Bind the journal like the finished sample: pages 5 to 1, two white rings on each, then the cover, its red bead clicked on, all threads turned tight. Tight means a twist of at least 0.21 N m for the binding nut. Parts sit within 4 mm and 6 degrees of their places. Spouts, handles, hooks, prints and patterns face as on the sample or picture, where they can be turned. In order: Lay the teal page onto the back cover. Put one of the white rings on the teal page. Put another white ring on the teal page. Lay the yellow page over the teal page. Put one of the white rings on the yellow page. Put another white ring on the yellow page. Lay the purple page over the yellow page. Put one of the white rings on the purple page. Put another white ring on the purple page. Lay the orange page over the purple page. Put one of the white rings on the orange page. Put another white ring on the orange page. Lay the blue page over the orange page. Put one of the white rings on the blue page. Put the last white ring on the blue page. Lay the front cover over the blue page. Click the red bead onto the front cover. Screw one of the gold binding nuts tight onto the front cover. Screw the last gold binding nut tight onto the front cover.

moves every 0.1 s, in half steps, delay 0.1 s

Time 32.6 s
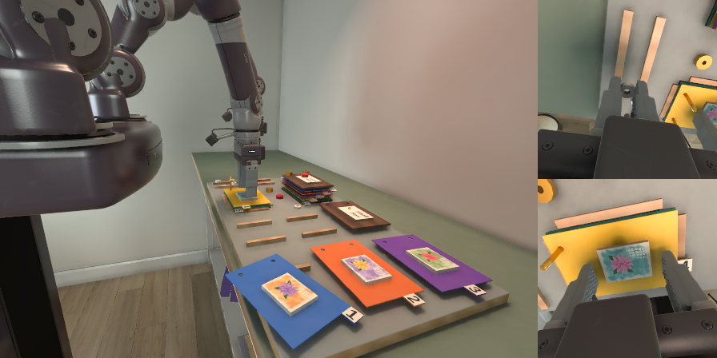C515 R484555414500600500534500406075e467442375 L485541463500600500534500406017e452428438

R539448464 L462494401500500500500
R553468450498502500500 L462498401
R568486437 L462500403
R577498432 L465500411
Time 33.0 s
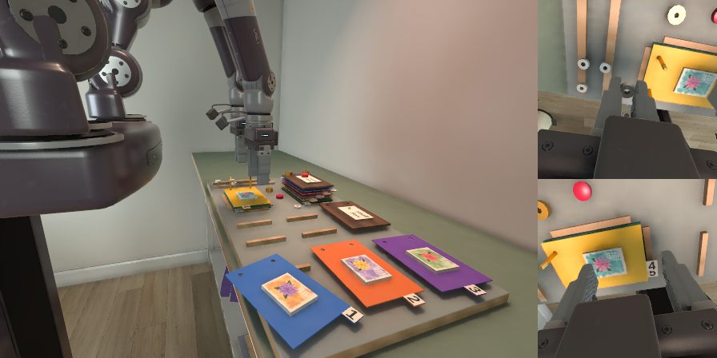C515 R494545406500600500533500406075e470434368 L477539441501600501534501406017e448421427

R583504427500502498500 L473502432
R583504425 L482504460
R581504425498502498500 L490504481
R581504425498502498500
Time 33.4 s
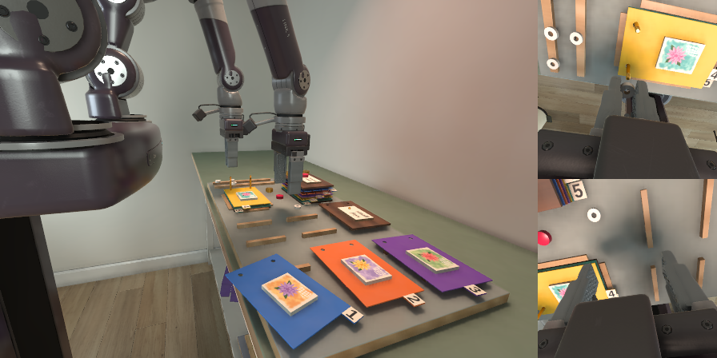C515 R511545391500600501532501405075e480434360 L472540429500600501534500406017e446419420

R583504427
R583506425500502498500
R583506425
R583504425498502498500
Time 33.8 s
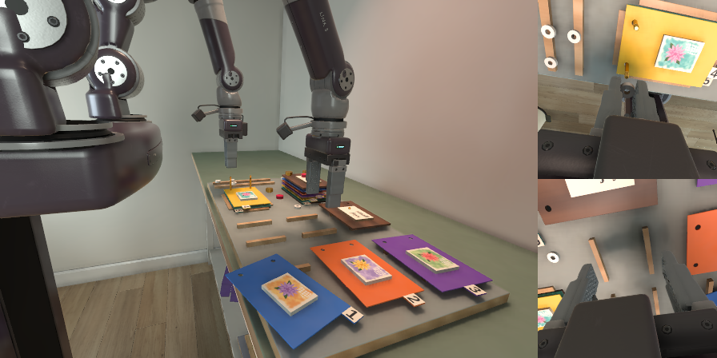C515 R529547375500600501531501405075e490436351 L472540429500600500534500406017e446419420

R581504427498502498500
R581504427
R583504427500502498500
R581506425
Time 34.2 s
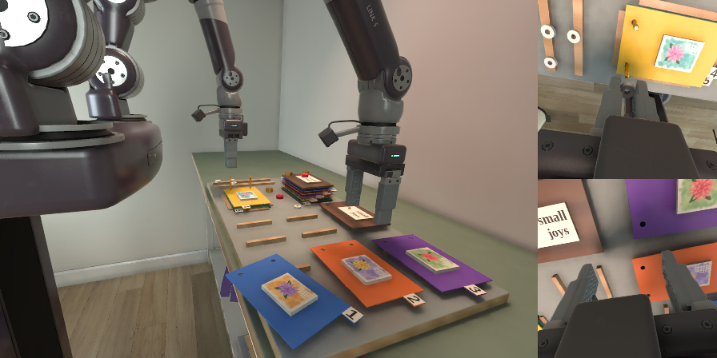C515 R547548360499600501530501405075e499440342 L472540429500600500534500406017e446419420

R581506427498502498500
R576504432498502498500
R557502448
R537502466
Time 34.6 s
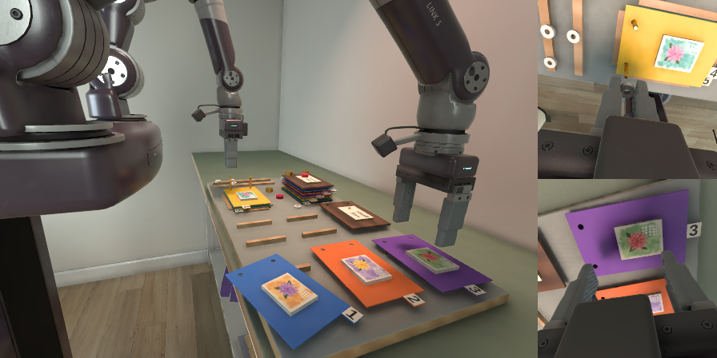C515 R563549345499600501529501404075e509448334 L472540429500600500534500406017e446419420

R518500484 L498498500
R506498495
hold
hold
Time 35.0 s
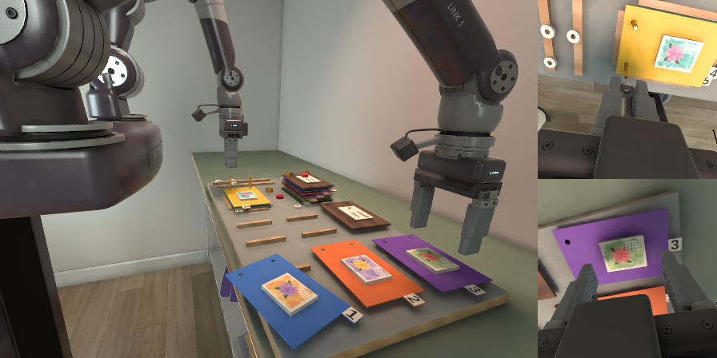C515 R567549342500600500529500404075e511451331 L472540429500600500534500406017e446419420

hold
hold
R498498502
hold
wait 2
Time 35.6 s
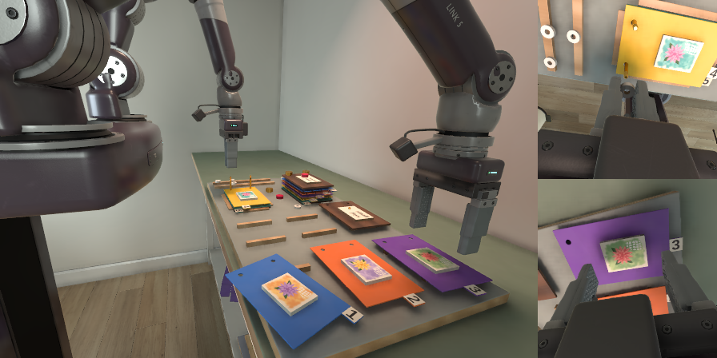C515 R567549343500600500529500404075e511451332 L472540429500600500534500406017e446419420

L498514500
L498530500
L498532500
L496526500
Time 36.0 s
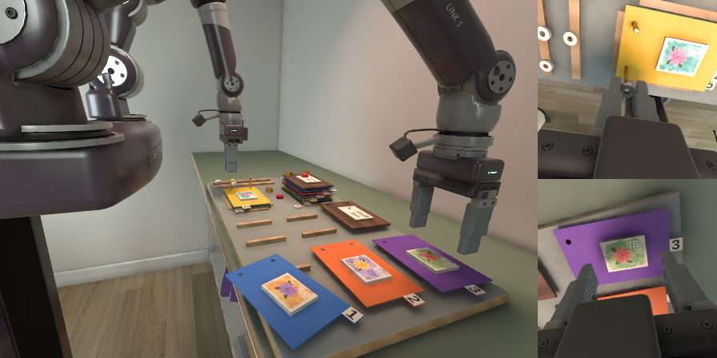C515 R567549343500600500529500404075e511451332 L472545429500600500534500406017e448422421

L496522500
L496522500
L498532500
L500544500
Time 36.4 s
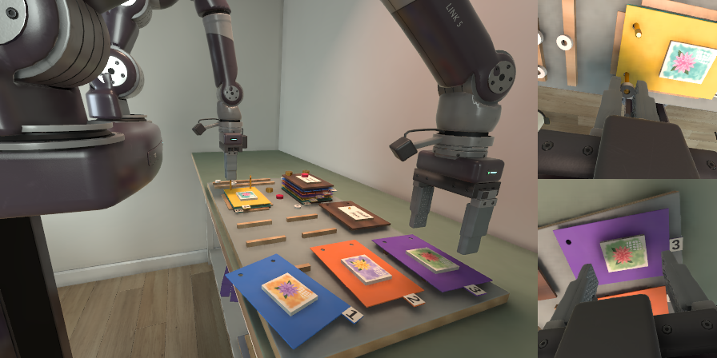C515 R567549343500600500529500404075e511451332 L472550429500600500534500406017e453426422

L498540500
L498526500
L498512498
hold
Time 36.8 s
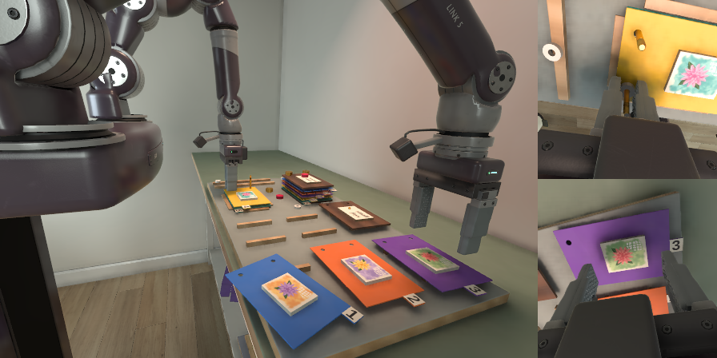C515 R567549343500600500529500404075e511451332 L472558429500600500534500406017e458432424

hold
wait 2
L498498500500500500512
hold
hold
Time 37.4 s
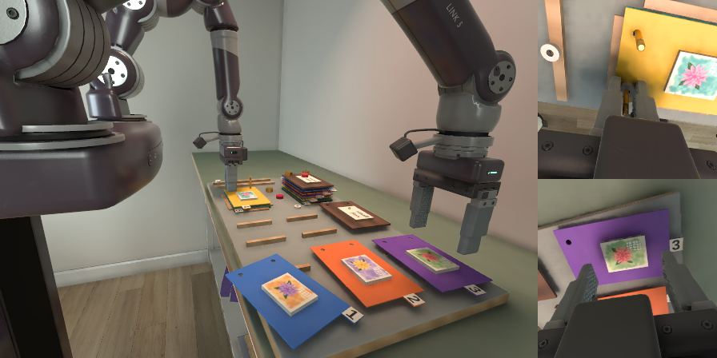C515 R567549343500600500529500404075e511451332 L472558429500600500534500406017e459433424

hold
L498492500
L498478500
L498454500
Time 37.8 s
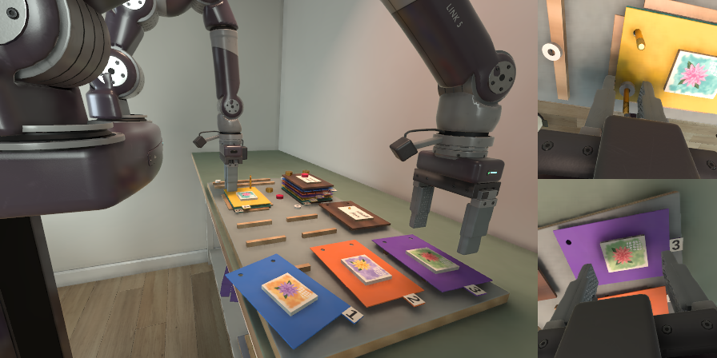C515 R567549343500600500529500404075e511451332 L472557429500600500534500406029e458432424

L498428502
L496426519500500500495
L493448545
L489476571
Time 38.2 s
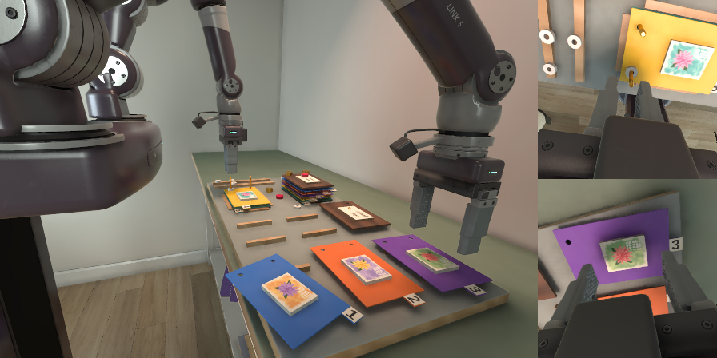C515 R567549342500600500529500404075e511451332 L471543432501600500534500406024e449422422

L489496592
L486510596
L487516590
L489524567
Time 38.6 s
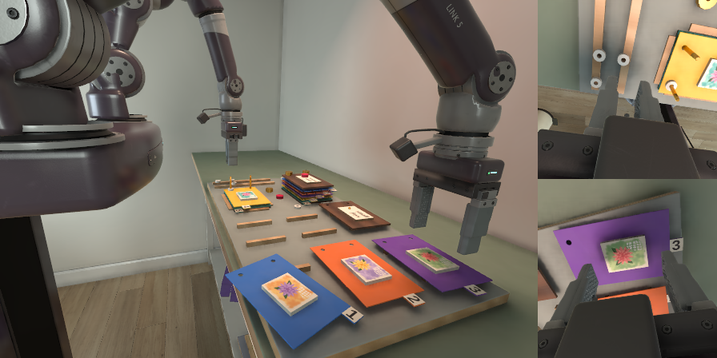C515 R567549343500600500529500404075e511451332 L469543451500600499534499406024e445422432

L490532541
L494536521
L497534508
L498526502
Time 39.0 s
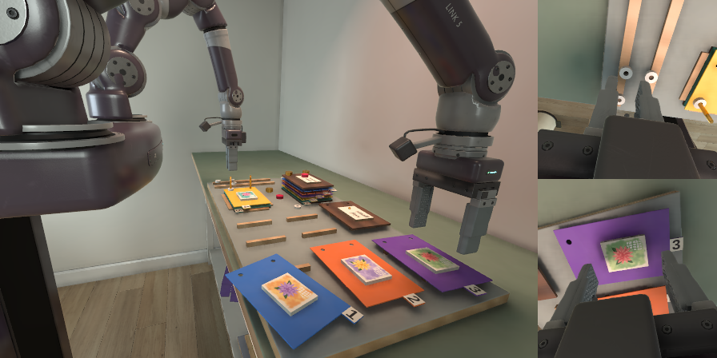C515 R567549343500600500529500404075e511451332 L468550459500600500534500406024e447428440

hold
hold
hold
hold
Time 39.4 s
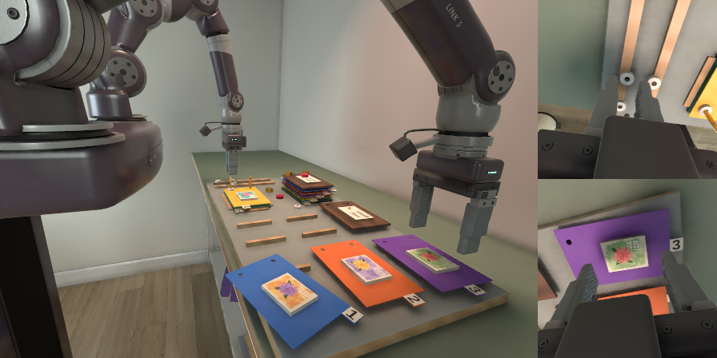C515 R567549343500600500529500404075e511451332 L468553459500600500534500406024e449431442

L498510500
L500522500
L500524500
L500520500
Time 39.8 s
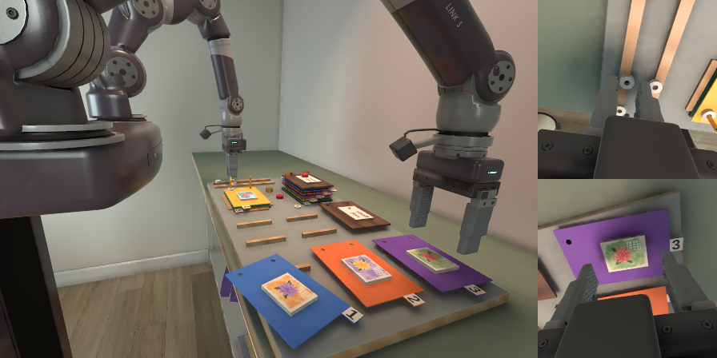C515 R567549343500600500529500404075e511451332 L468556459500600500534500406024e450433443

L498516498
L498514498
L498508498
hold
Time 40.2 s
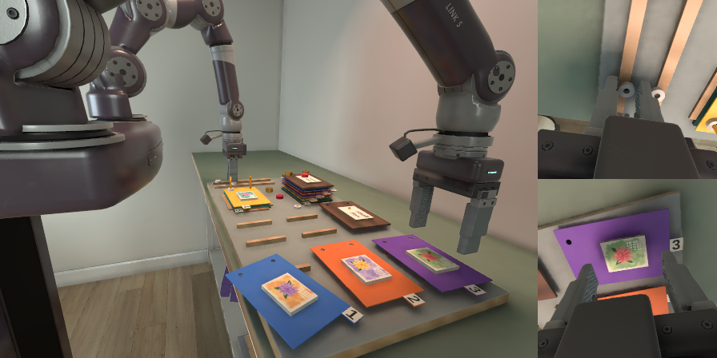C515 R567549343500600500529500404075e511451332 L468559459500600500534500406024e452436444

hold
L498498500500498500491
hold
L500498500500500500500
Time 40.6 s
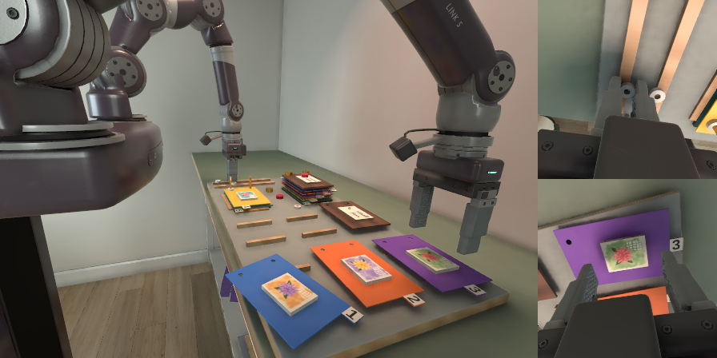C515 R567549343500600500529500404075e511451332 L468560459500600500534500406016e452436445

hold
L498496498
L498484498
L498466500
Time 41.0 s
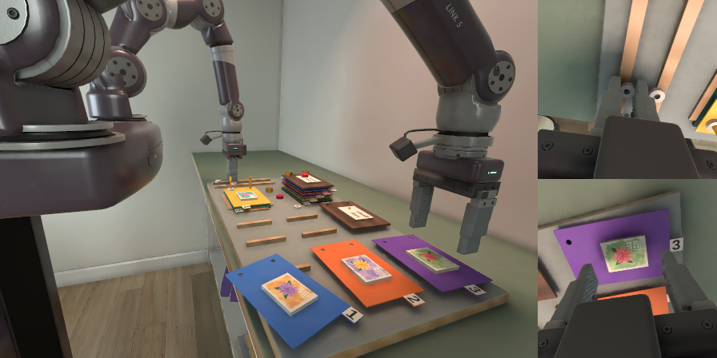C515 R567549343500600500529500404075e511451332 L468559459500600500534500406017e452436445

L500438500
L501418494
L512422479
L526442461
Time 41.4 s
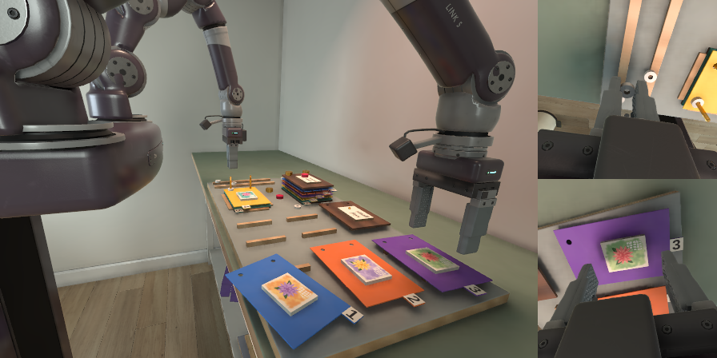C515 R567549343500600500529500404075e511451332 L469546458500600501534500406017e447427439

L542468439
L555486424
L558494418
L552498422
